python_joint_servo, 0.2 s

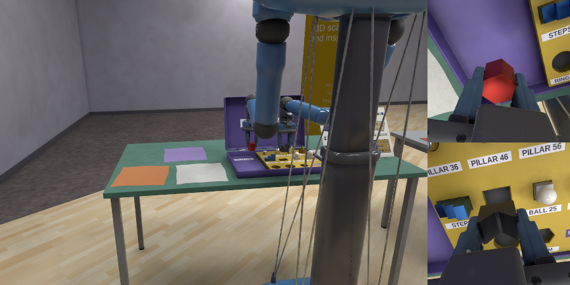R joints -27 16 82 0 -98 27, 484 -8 111, 0 0 -100, 0 -100 0, 44. L joints -6 3 104 0 -107 -25, 450 180 137, 0 0 -100, -51 -86 0, 36. Torso joints 801. Base. Camera -1000 565 594, 95 -12 -29, -13 -99 -1
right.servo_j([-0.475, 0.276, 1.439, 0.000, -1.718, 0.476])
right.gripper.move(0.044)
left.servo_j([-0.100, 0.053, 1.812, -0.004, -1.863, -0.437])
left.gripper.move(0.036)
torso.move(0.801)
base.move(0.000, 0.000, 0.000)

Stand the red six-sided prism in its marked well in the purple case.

right.servo_j([-0.478, 0.280, 1.422, 0.002, -1.701, 0.478])
right.gripper.move(0.034)
left.servo_j([-0.100, 0.052, 1.816, -0.004, -1.864, -0.436])
left.gripper.move(0.026)
